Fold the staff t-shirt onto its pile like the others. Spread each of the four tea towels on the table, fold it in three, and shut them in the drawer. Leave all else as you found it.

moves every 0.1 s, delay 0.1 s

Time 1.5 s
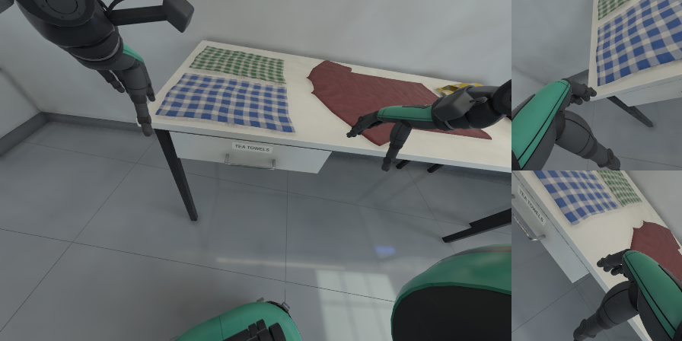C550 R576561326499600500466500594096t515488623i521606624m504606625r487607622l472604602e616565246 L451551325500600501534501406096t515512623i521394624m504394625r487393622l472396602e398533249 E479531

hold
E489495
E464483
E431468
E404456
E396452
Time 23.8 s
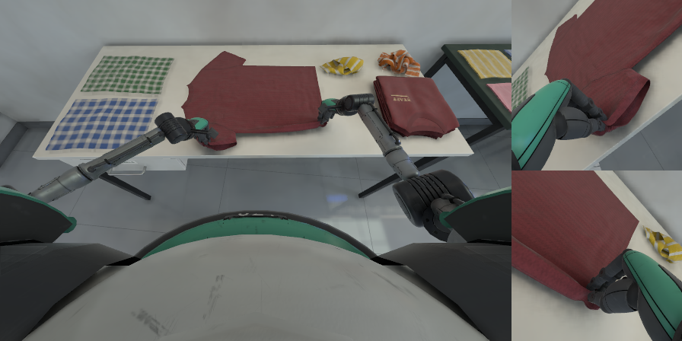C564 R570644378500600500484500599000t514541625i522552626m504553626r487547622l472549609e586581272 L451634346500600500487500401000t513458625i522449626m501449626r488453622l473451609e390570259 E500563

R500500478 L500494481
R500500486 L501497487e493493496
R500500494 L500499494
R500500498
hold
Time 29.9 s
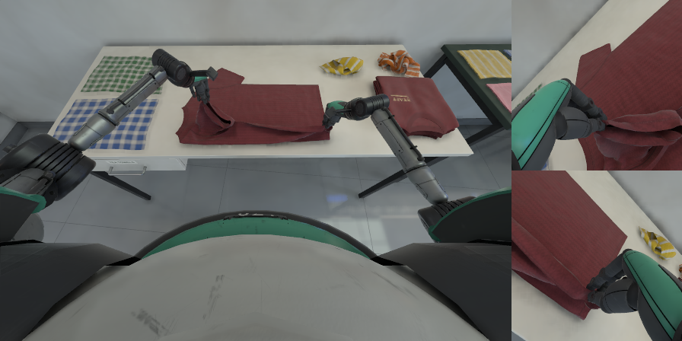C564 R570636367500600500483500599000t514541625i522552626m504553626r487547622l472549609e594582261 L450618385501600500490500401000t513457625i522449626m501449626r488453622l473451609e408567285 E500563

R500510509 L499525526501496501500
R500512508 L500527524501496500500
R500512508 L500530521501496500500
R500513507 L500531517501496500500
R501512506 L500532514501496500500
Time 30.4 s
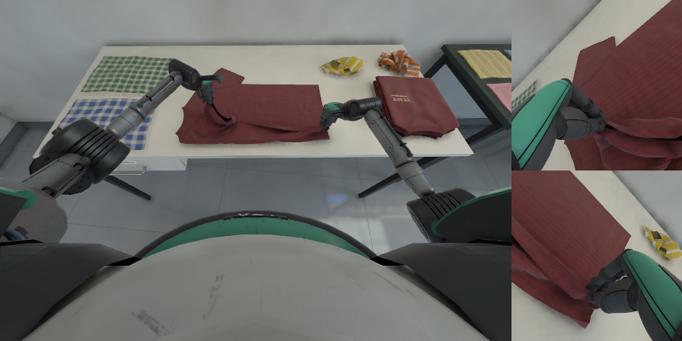C564 R570642371500600500483500599000t514541625i522552626m504553626r487547622l472549609e590582265 L450632397500600500496500400000t513457625i522449626m501449626r488453622l473451609e424567293 E500563

R501511505 L501530511501496500500
R502510503 L502527508501496500500
R502507502 L502520505
R501504501 L501513502500498501500
R500502501
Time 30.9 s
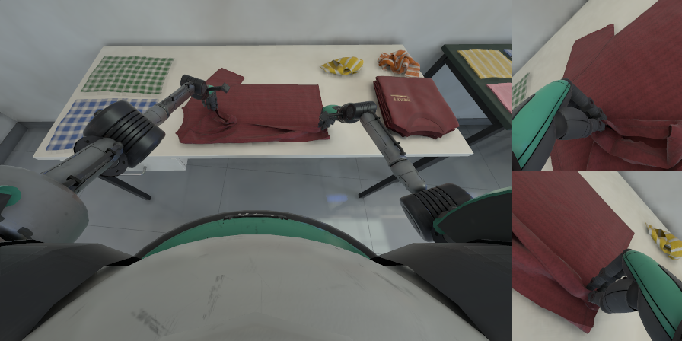C564 R571646372500600500483500599000t514541625i522552626m504553626r487547622l472549609e588583267 L451644400501600500501500400000t513457625i522449626m501449626r488453622l473451609e439563298 E500563

L500502499e504498501
hold
hold
hold
R500500505t505536481i496478490m501490495
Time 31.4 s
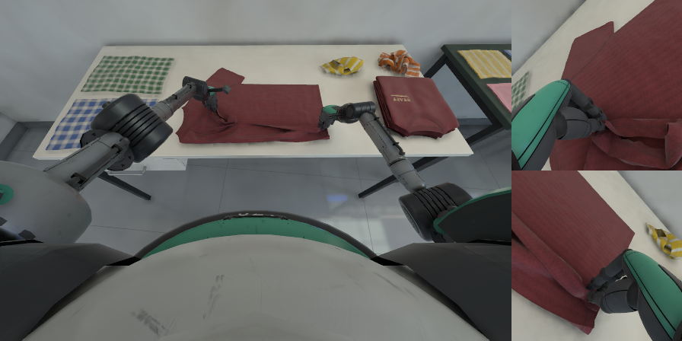C564 R571647373500600500483500599000t514541625i522552626m504553626r487547622l472549609e588583267 L451645400500600500502500400000t513457625i522449626m501449626r488453622l473451609e444560300 E500563

R500500510t504523489i498488495m501498497r499507501l498506501 L500499501t505475489i498511495m503504497r499493501l498493502e505496502
R500499512t501497498i499510500m500511499r499519501l498517502 Lt503504498i500491500m502487500r499481501l497481502
R500499512t501478500i500523500m500517500r498527500l500524501 Lt503520500i500476500m502478500r499474500l499474501
R500499512t501472500i499523498m500521500r500521499l502522499 L500499500t503526500i500476499m501477500r500481500l501481499
R500499513i499517498r502511499 L500498500t501525500i500481499m501486500r501492499
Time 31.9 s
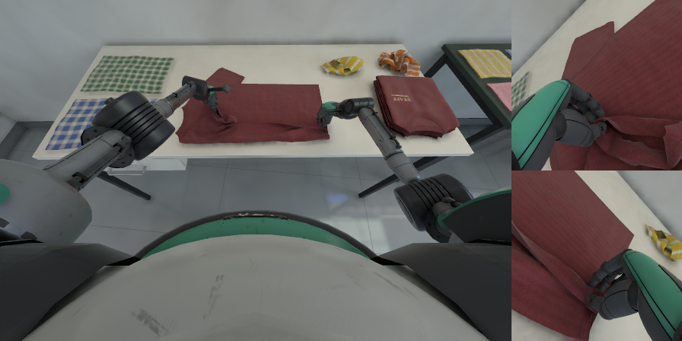C564 R570646378500600500483500599031t515525625i522571626m504570625r486572622l471572611e585581273 L451644400500600500502500400028t516472625i521429626m503429626r486429623l471427610e445559300 E500563

R501499512t500491500i499506499r502505500l501507498 L500497500t499512499i500493499r501494499l501494499
R500498512t500499500m500502500r501503500 L500496501i500499500e498499500
R501496513 L500495502t499500500e498499500
R502495514 L500493502r500498500e495500499
R502495513 L500493502e491503498
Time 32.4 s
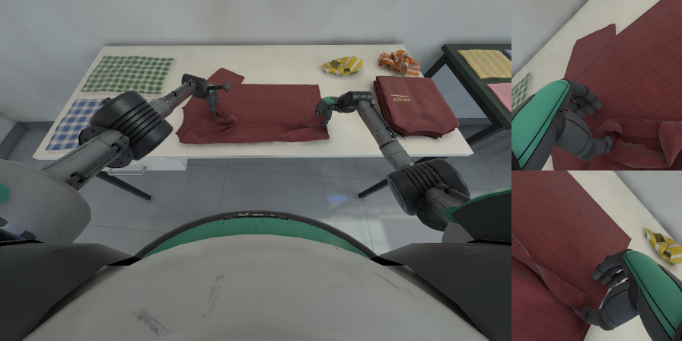C564 R571646385500600500483500599046t515516624i521577625m504577625r488578622l472579609e581578280 L451643401500600500502500400045t515484624i521423625m504423626r487423622l472421609e443560300 E500563

R501493512 L499492502e489504498
R501493510 L500492501e488504498
R501492509 L500491501
R502493507 L500492500
R502493506 L500492500
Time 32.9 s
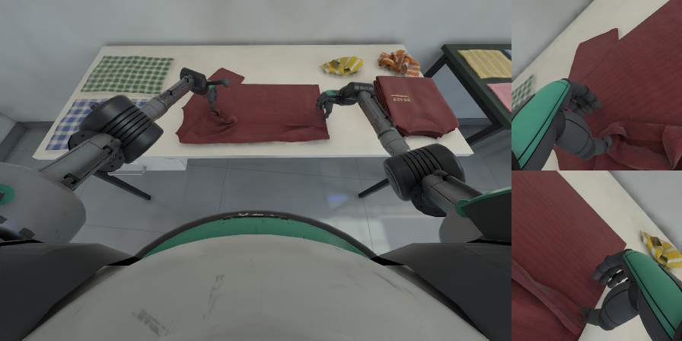C564 R571642390500600500483500599046t515517624i521577625m504577625r488578622l472579609e579574285 L451638402500600500502500400045t515483624i521423625m504423626r487423622l472421609e437561299 E500563

R502492505500501500500 L500491501
R502491505 L500490501
R502490505 L500490501
R502490505 L500491501
R501489505 L500490501
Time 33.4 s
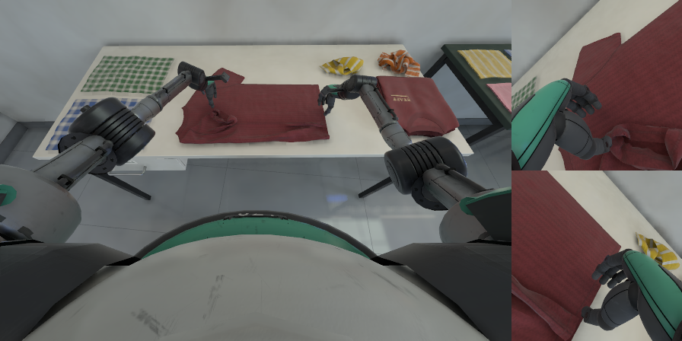C564 R572638393500600500484500599046t515517624i521577625m504577625r488578622l472579609e578572287 L451634402500600500502500400045t515483624i521423625m504423626r487423622l472421609e434561299 E500563

R501489504 L500489501
R501489504 L500489500
R502488504 L500488500
R502487503 L499488501
R501487503 L500488501
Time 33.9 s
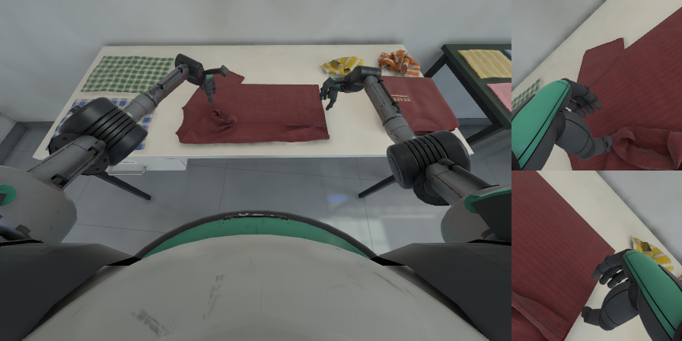C564 R573633395500600500484500599046t515517624i521577625m504577625r488578622l472579609e579570289 L451629403500600500502500400045t515483624i521423625m504423626r487423622l472421609e431561298 E500563

R501486503 L500487501
R501486502 L500487500
R502485501 L499487500
R501485501 L501487500
R501484501 L501486500
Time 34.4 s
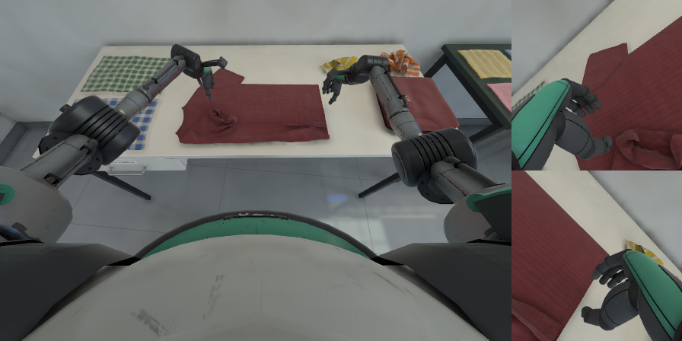C564 R574625396500600500484500599046t515517624i521577625m504577625r488578622l472579609e581568289 L451622403500600500502500400045t515483624i521423625m504423626r487423622l472421609e428560298 E500563

R501485501 L500487500
R501490500 L499491500
hold
hold
hold
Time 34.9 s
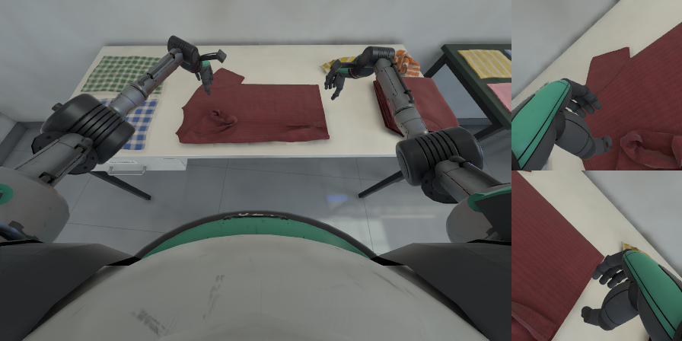C564 R574621396500600500484500599046t515517624i521577625m504577625r488578622l472579609e582568289 L450618403500600500502500400045t515483624i521423625m504423626r487423622l472421609e426559298 E500563

hold
R499499498 L500500498 B501499500
R499499497 L499500497 B503499500
R499500496 L499500496 B504499500
R498501495 L498500496 B505498500
R497501493 L497501494 B506497501
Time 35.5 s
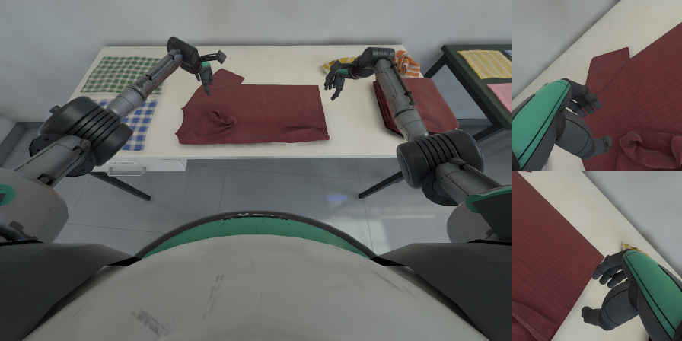C564 R573621395500600500484500599046t515517624i521577625m504577625r488578622l472579609e583569288 L450618402500600500502500400045t515483624i521423625m504423626r487423622l472421609e424560297 E500563

R498499492 L497500492 B508497501
R498500491 L498499491 B509497501
R496500490 L496500490 B510496500
R495501489 L496500489 B511495500
R496500487 L495500488 B512495500
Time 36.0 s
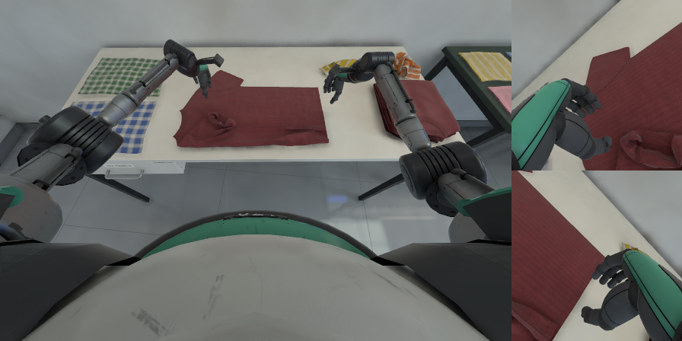C564 R572621390500600500484500599046t515517624i521577625m504577625r488578622l472579609e585572283 L449619397500600500502500400045t515483624i521423625m504423626r487423622l472421609e418563293 E500563

R496500486 L495500487 B513495501
R495500486e510504488 L495499487 B514495501
R494500485 L495500486 B515495501
R494501484 L495500486 B515494501
R494500484 L495501484500501500500 B516494501
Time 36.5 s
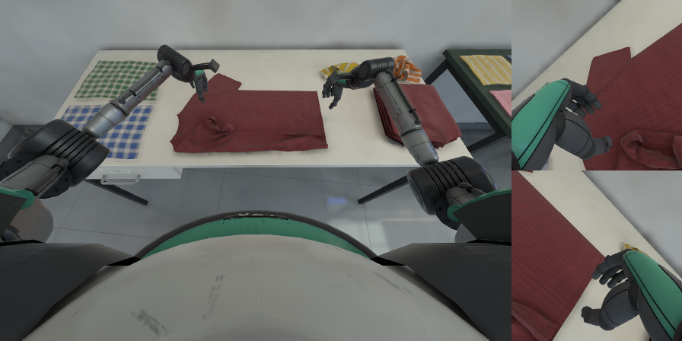C564 R569621383500600500484500599046t515517624i521577625m504577625r488578622l472579609e590575276 L446619390500600500502500400045t515483624i521423625m504423626r487423622l472421609e411565288 E500563

R494500484 L494499484 B516494501
R494500483 L494499483 B517494501
R494500483 L493500484 B516493501
R494500483 L494500484 B517493501
R494500483 L495500484 B517494501
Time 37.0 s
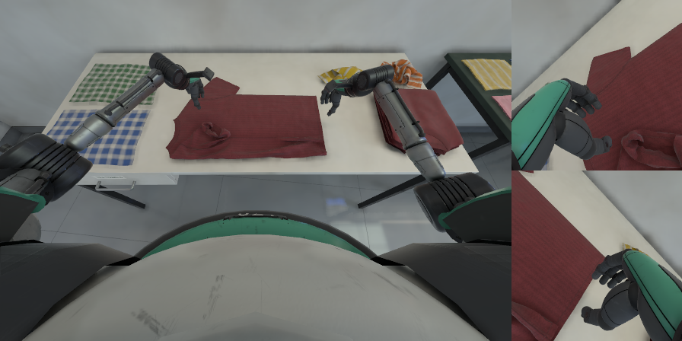C564 R567621375500600500484500599046t515517624i521577625m504577625r488578622l472579609e592578270 L443619383500600501501501400045t515483624i521423625m504423626r487423622l472421609e404566282 E500563

R494500483 L494499484 B517494501
R493500484 L494500484 B516494501
R493500484 L494500484 B516494501
R495500484 L494500484 B516494501
R495500484 L494500486 B515494501
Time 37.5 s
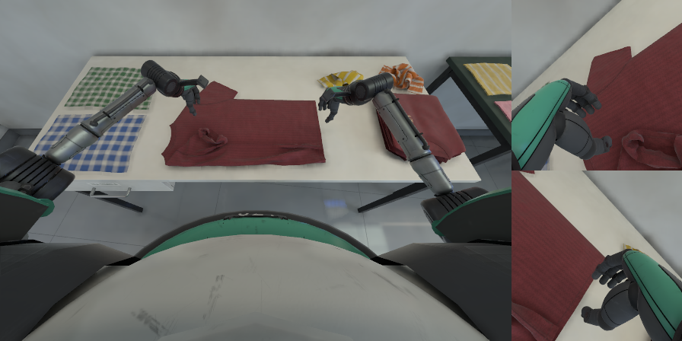C564 R563621366500600500484500599046t515517624i521577625m504577625r488578622l472579609e596580263 L440618374500600501501501400045t515483624i521423625m504423626r487423622l472421609e397566275 E500563

R495500485 L495500487 B514494501
R495500486500501500500 L496499487 B513495501
R495500487 L496499487 B513495501
R495499488 L495500488 B512495501
R496499489 L496500489 B511496500
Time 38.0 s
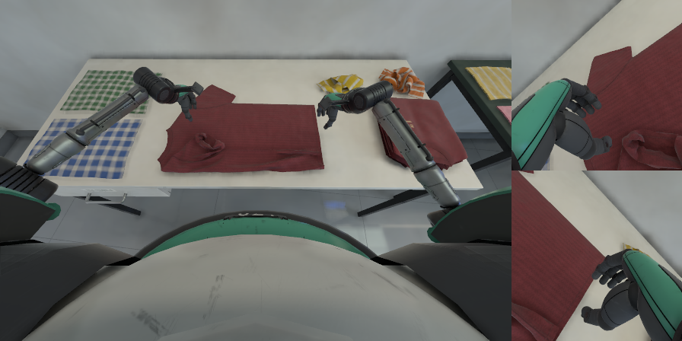C564 R561621359500600501485499599046t515517624i521577625m504577625r488578622l472579609e598580257 L438618367500600501501501400045t515483624i521423625m504423626r487423622l472421609e393566270 E500563

R497500490 L496500491499501500500 B509497500
R497500491 L497499492 B508497500
R497499492 L497499492 B507497501
R497499494 L498500493 B506497501
R498500496 L498500495 B505498500
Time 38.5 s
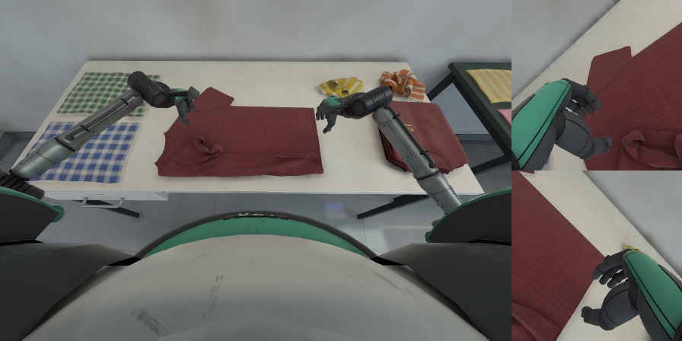C564 R560621355500600500485500599046t515517624i521577625m504577625r488578622l472579609e599581254 L436618364500600500500500400045t515483624i521423625m504423626r487423622l472421609e390565267 E500563

R499500497 L499500497 B504499500
R499500497
L499500499
hold
hold
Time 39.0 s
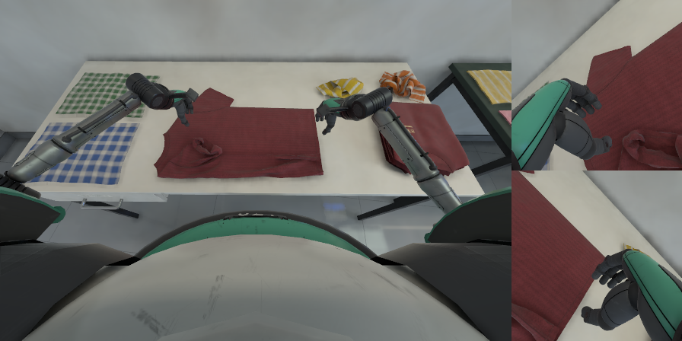C564 R559621354500600500485500599046t515517624i521577625m504577625r488578622l472579609e599581254 L436619362500600500500500400045t515483624i521423625m504423626r487423622l472421609e389564266 E500563

hold
hold
hold
hold
hold
R500500497t500504500i500497500m500497500r500496500l500495500 L500500496500501500500t500496500i500504500m500505500r500504500l501503500
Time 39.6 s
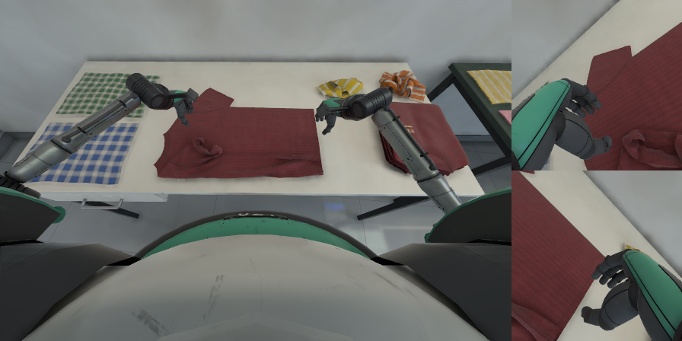C564 R559621354500600500485500599046t515517624i521577625m504577625r488578622l472579609e599581254 L436619362500600500500500400045t515483624i521423625m504423626r487423622l472421609e389564266 E500563

R500500494t500510500i500491500m500491500r500490500l500489500 L500501492500502500500t500495500i500505500m500506500r500505500l501504500
R499501489500501500500t500512500i500489500m500489500r500488500l500487500 L499503485500504500500t500495500i500505500m500506500r500505500l500504500
R499502484500502500500t500511500i500489500m500488500r500488500l501489500 L499504479500506500500t500495500i500505500m500504500r500505500l500504500
R498504480500502500500t500501500i500498500m500499500r500496500l501497500 L499507474500508500500t500496500i500504500r500504500l500504500
R498505478500502500500t501508498i499496499m500498499r500496500l500497500 L499509472500509500500t500496499i500502499m500502499l500504500
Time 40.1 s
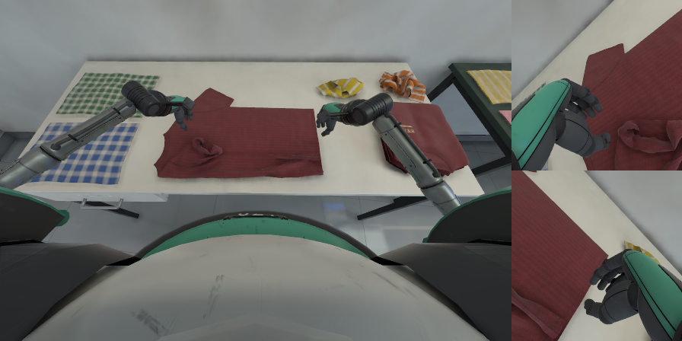C564 R559622348500600500487500599020t515529624i521565625m504564625r488563622l473565609e601581248 L436621354500600500492500400031t515477624i521431625m504431626r487430622l473427609e385562260 E500563

R498508479500503500500t500501500i500498500m500498500 L499510472500510500500t501488497i500506498m500504498
R498510480500503500500t500503500i500496500m500496500r500497500l500498500 L499511474500510499500t500498500i500501500m500501500
R498511481500503500500t499501501i500497501m500496501 L499513476500510499500t501493499i500504500m500502500
R498512481t500507498i500497499m500499499 L499514478500509500500t500505501i500497501m500498501
R498513483499502500500t502520493i499490497m500495498 L500514480499509500500i500498501
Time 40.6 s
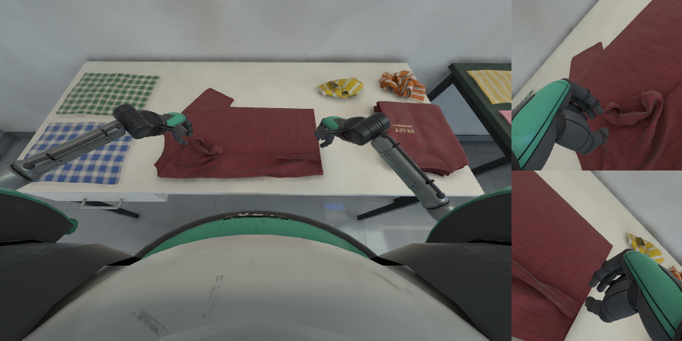C564 R558627338500600501491499600012t515534624i521561625m504561625r488561622l472563609e602581239 L435627341500600501475501403020t516469623i521435625m504433625r487431622l472429609e379556252 E500563

R499514484499503500500t500501500i500498500m500499500 L500514481499510500500
R498514485500503500500t501506498i500495499m500497500 L499515484500510500500
R498515486500502500500t499490504i501504502m500501502 L499517486500509500500t500501501
R497519486500502500500m500501501 L500519487500508500500
R498523487500503500500 L500522488500507500500
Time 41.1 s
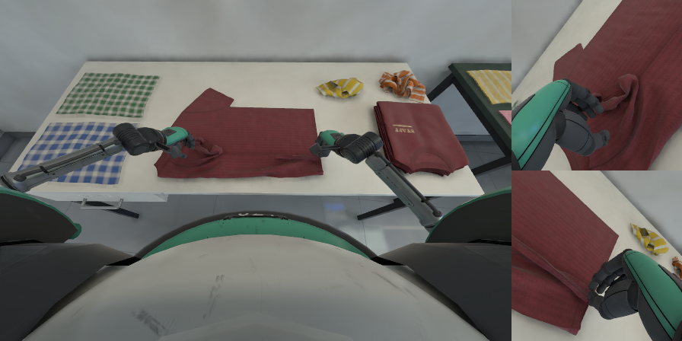C564 R557634331500600500495500600005t516539623i521557625m504559625r488561622l472563609e602582233 L435634334500600500461500408028t515474624i521432626m504432625r487431622l472429609e377554249 E500563

R497526488 L500525489500507500500
R497527489500502500500 L500524491500506499500
R498524492500502500500t500499500 L500520494500506499500
R499519496500502500500 L501516498500505500500
R500512506 L506510509
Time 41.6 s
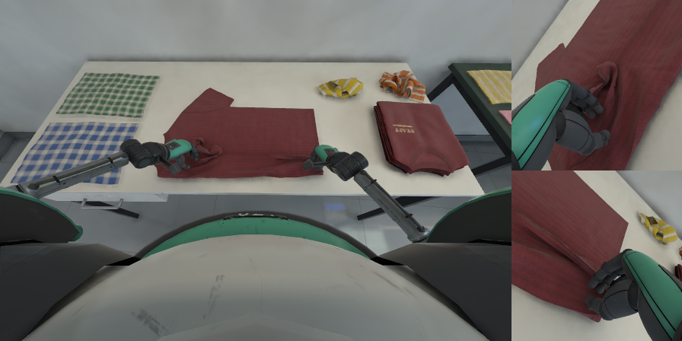C564 R556647325500600500499500600011t515534625i521560626m504560626r488561622l472563609e598585227 L435645330500600500451500413028t515474625i521432626m504432625r487431622l472429609e378557249 E500563

R500508514500501500500 L512506519500501500500
R500504519 L515502524
R501502519 L515501524
R501500519 L514500524
R501499519 L514500523
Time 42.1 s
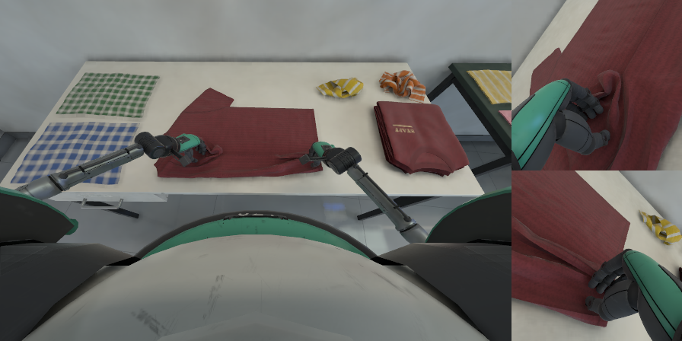C564 R556650333500600500501500600012t515533625i521560626m504560626r488561622l472563609e594588234 L442648340500600500449500414028t515474625i521432626m504432625r487431622l472429609e385565256 E500563

R500499520 L514500523
R500500520 L514500524
R500500520 L514500524
R501499521 L514499524e515505519
R501499521 L514499523
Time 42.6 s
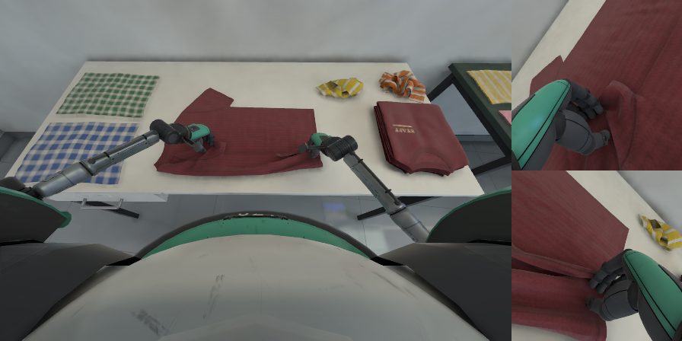C564 R556650344500600500500500600012t515533625i521560626m504560626r488561622l472563609e591589243 L449648352500600500449500414027t515474625i521432626m504432625r487431622l472429609e393570266 E500563

R500500520 L513499522
R500499519 L513500521
R500498519 L512498520
R500492519 L513493519
R500486518 L512487518
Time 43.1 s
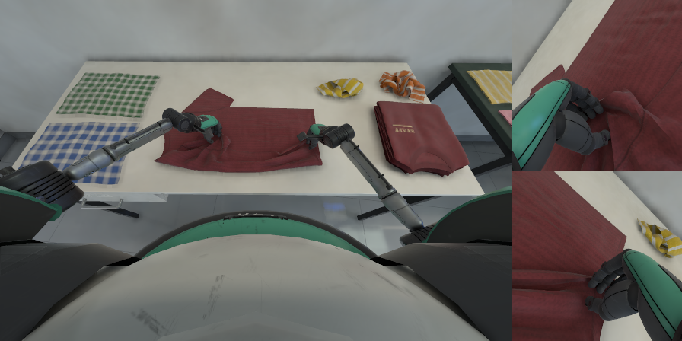C564 R556649354500600500500500600012t515533625i521560626m504560626r488561622l472563609e587590251 L456647363500600500449500414027t515474625i521432626m504432625r487431622l472429609e401572274 E500563

R501481517 L510483518
R501479516 L507481518500498500500
R501479516 L503481518500495500500
R501481515 L500482517500493500500
R500482514 L498482518501491500500
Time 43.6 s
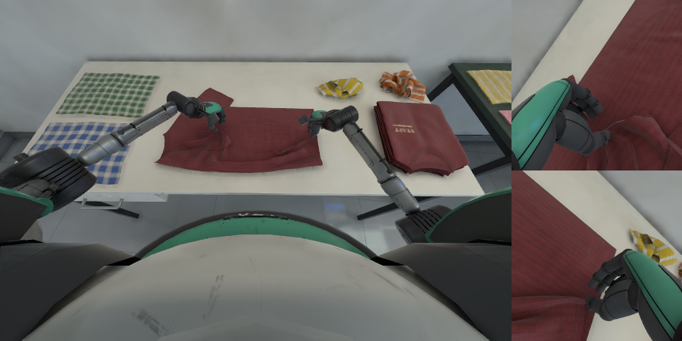C564 R556639362500600500500500600012t515533625i521560626m504560626r488561622l472563609e587588258 L458638372500600500454500411027t515474625i521432626m504432625r487431622l472429609e405570280 E500563

R501482514 L497483518500491500500
R501481514 L495483519500491500500
R501481513 L493483519500491500500
R501482512 L490483518500491500500
R502482512 L488483518500491500500
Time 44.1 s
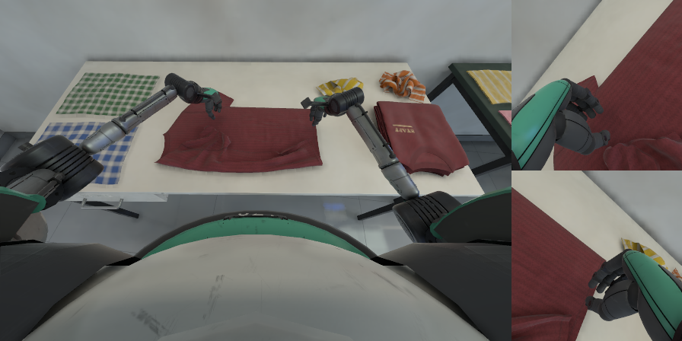C564 R556630369500600500500500600012t515533625i521560626m504560626r488561622l472563609e586585265 L455629382501600500469500405027t515474625i521432626m504432625r487431622l472429609e409568284 E500563

R502483510 L487485517500492501500
R502485508 L488486515501493501500
R501490505 L490490510501495500500
R501493504 L493494506500497500500
L496498503
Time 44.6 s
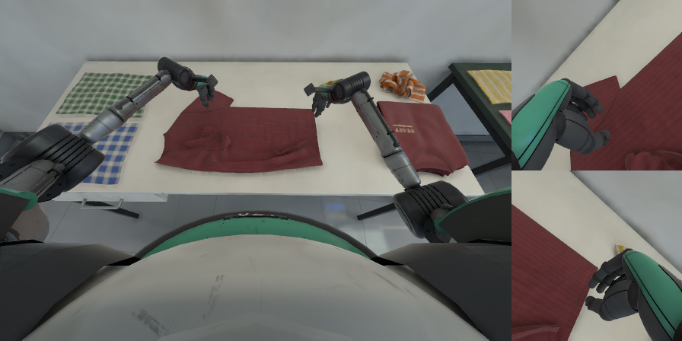C564 R557624373500600500500500600012t515533625i521560626m504560626r488561622l472563609e585583269 L450624388500600500479500402027t515474625i521432626m504432625r487431622l472429609e410565287 E500563

hold
hold
hold
R499500498 L498499496
R499500495 L494500491
R498500491 L488500482500501500500
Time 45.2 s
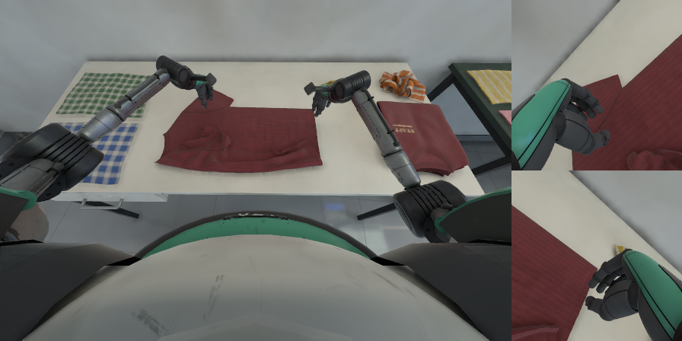C564 R557624373500600500500500600012t515533625i521560626m504560626r488561622l472563609e585583269 L449623388500600500479500402027t515474625i521432626m504432625r487431622l472429609e410565287 E500563

R497501487e507501491 L484501475500503500500
R496502484 L480502469500504500500
R496504483 L479504466500504500500e468494473
R497505482 L479506466500504500500
R496507482 L480507467499504499500
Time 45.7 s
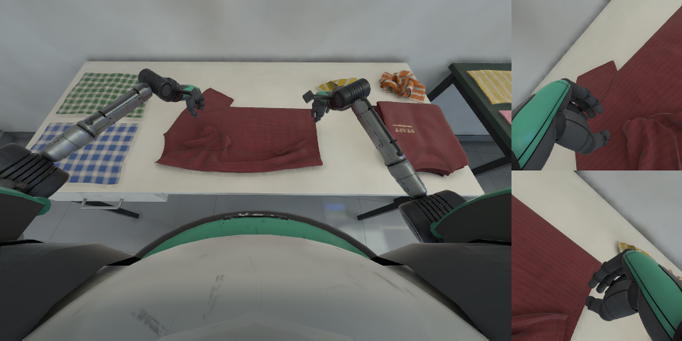C564 R555625365500600500500500600012t515533625i521560626m504560626r488561622l472563609e589585262 L439625372499600501474501404027t515474625i521432626m504432625r487431622l472429609e394564274 E500563

R496508483 L482508468499504499500
R496509483 L483508469500504500500
R497510483 L484510470500504500500
R497512483 L486512471499504500500
R497515483 L488514471499504500500
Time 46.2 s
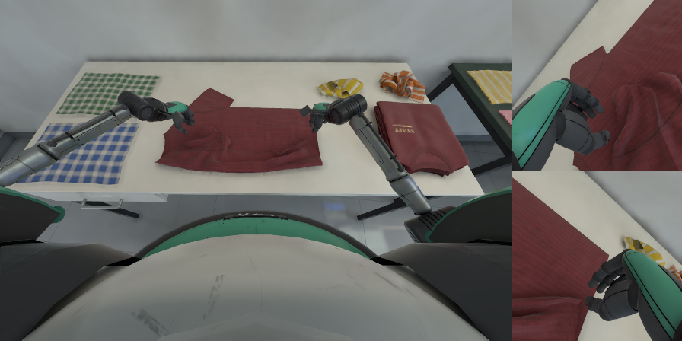C564 R554629357500600500501500600012t515533625i521560626m504560626r488561622l472563609e590586256 L431629358500600501467501405027t515474625i521432626m504432625r487431622l472429609e385561263 E500563

R496519483 L489518471499504500500
R496526483 L489524472500503500500
R497532484 L491529476500503500500
R498533489 L494530483
R499529494 L496527490500502500500
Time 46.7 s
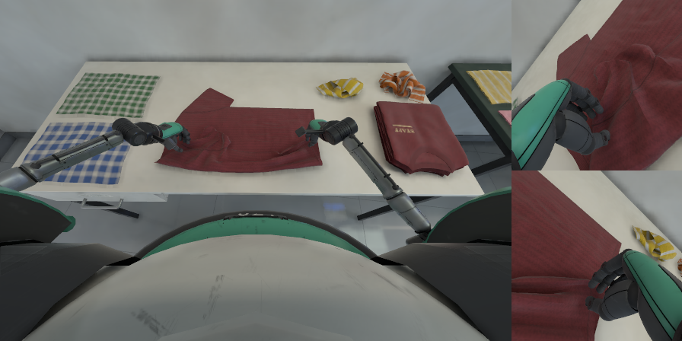C564 R552643348500600500500500600012t515533625i521560626m504560626r488561622l472563609e590589247 L426642344500600500462500408027t515474625i521432626m504432625r487431622l472429609e380558254 E500563

R500521498 L499520495
R500514499 L499512499
L500505500
R500501500
hold
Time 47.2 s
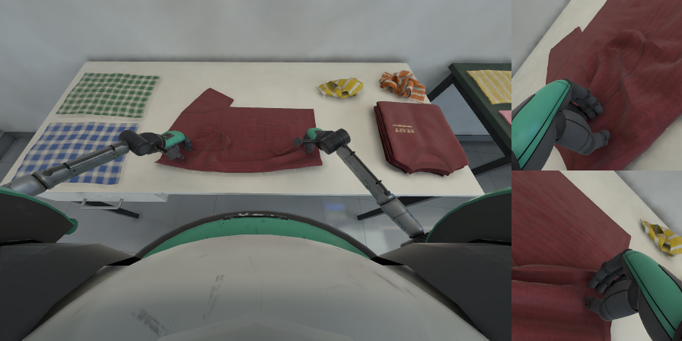C564 R552650347500600500500500600012t515533625i521560626m504560626r488561622l472563609e588590247 L425648342500600500461500408027t515474625i521432626m504432625r487431622l472429609e381561254 E500563

hold
R500500498 L499500499
R501500495 L498500497
R502500490 L497499493
R502500486 L496499490
R502500483 L495500488
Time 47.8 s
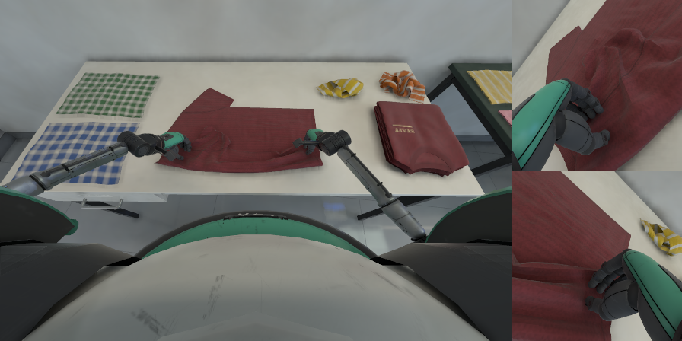C564 R552650345500600500500500600012t515533625i521560626m504560626r488561622l472563609e589590243 L425648341500600500461500408027t515474625i521432626m504432625r487431622l472429609e380559252 E500563

R503499483 L494500487
R503500483 L495500487
R502501484 L495500489
R502500488 L496500492
R501499492 L496500494
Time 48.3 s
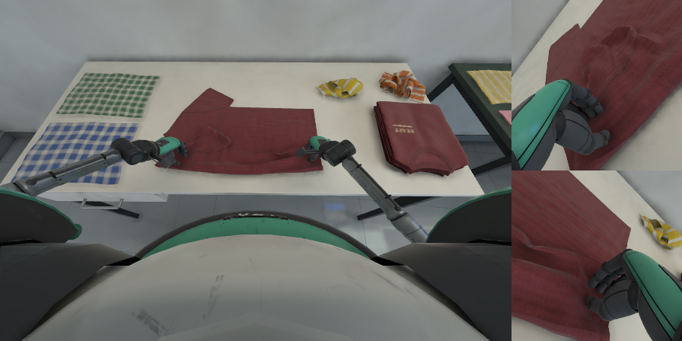C564 R554650337500600500500500600012t515533625i521560626m504560626r488561622l472563609e592589237 L422648335500600501461500408027t515474625i521432626m504432625r487431622l472429609e378556249 E500563

R501500496
hold
hold
hold
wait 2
R500500498 L500500497
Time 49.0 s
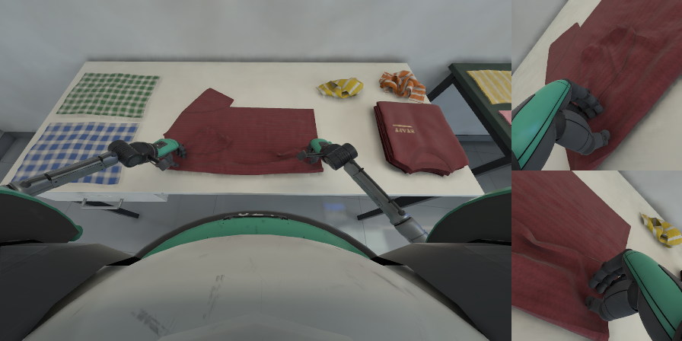C564 R554650335500600500501500600012t515533625i521560626m504560626r488561622l472563609e593588236 L421648334500600500461500408027t515474625i521432626m504432625r487431622l472429609e377555248 E500563

R500500495 L500500495
R500500490 L499500490
R501500486 L498499486
R501500484 L497499484
R501500484 L498500484
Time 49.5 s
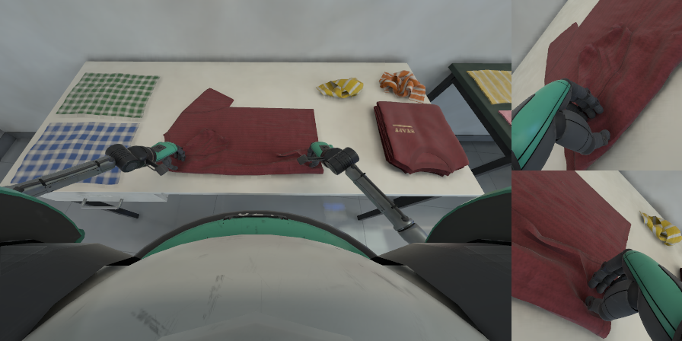C564 R554650330500600500501500600012t515533625i521560626m504560626r488561622l472563609e594587231 L421648328500600501461500408027t515474625i521432626m504432625r487431622l472429609e376553245 E500563

R501500484 L498500484
R501500485 L498500485
R501500489 L498500488
R501500493 L499500492
hold
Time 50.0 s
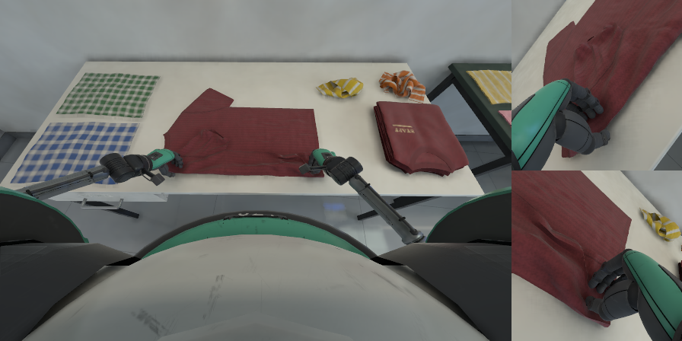C564 R555650324500600500501500600012t515533625i521560626m504560626r488561622l472563609e596586226 L420648322500600500461500408027t515474625i521432626m504432625r487431622l472429609e374549242 E500563

R500500499
hold
hold
R500495499t500498500i500502500m500502500r500502500l500502500e505497502 L500495500t500501500i500499500m500499500r500499500l500499500
R500489499t500493500i500508500m500508500r500508500l500507500 L500489500
R500479500t500491500i500509500m500509500r500509500l500509500 L500479500500499500500
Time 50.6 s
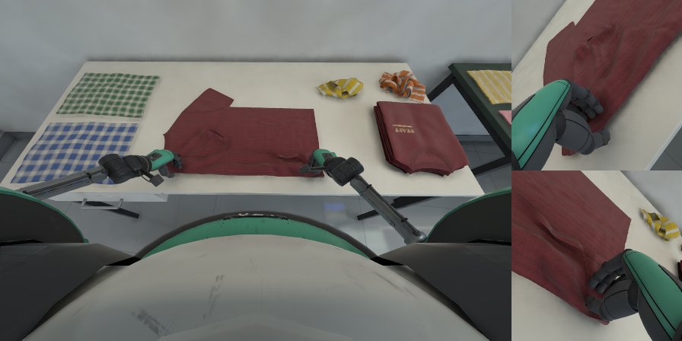C564 R555648323500600500501500600017t515531625i521563626m504563626r488563622l472565609e598584226 L420646322500600500461500408029t515475625i521431626m504431625r487430622l472429609e374548242 E500563

R500471502 L501472502500498500500t500501500
R501465508t500497500l500503500 L504467511500495500500
R503462517 L508465522500492500500
R504464527 L512466534500491500500
R505468534 L514471542499491500500
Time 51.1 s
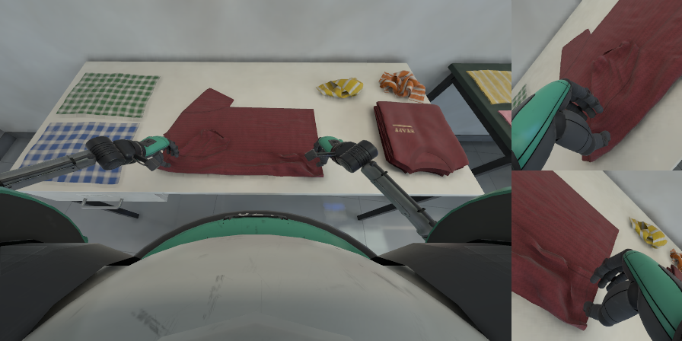C564 R556631330500600500501500600030t515524625i521569626m504569626r487570622l472572609e601583233 L423630330500600501470501405030t515476625i521431626m504431625r487430622l472428609e373544244 E500563

R504475536 L514477545499491500500e512527523
R503481535 L513483545500491500500
R503487534 L512488543501493500500
R503490534 L511491542501494500500
R502492534 L509492543500494500500
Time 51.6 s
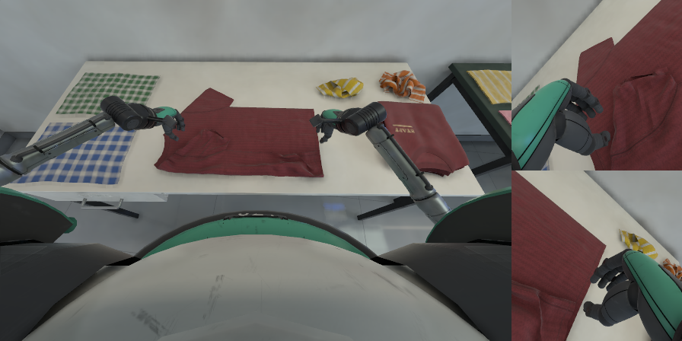C564 R557622346500600500500500600030t515524625i521569626m504569626r488570622l472572609e598584245 L428622350500600500482500402030t515476625i521431626m504431625r487430622l472428609e379555253 E500563

R502493535 L509493544500495500500
R502494536 L509494545501495500500
R502495537 L509495546501495501500
R502495538 L508496548501494501500
R502496538 L508497548501494500500
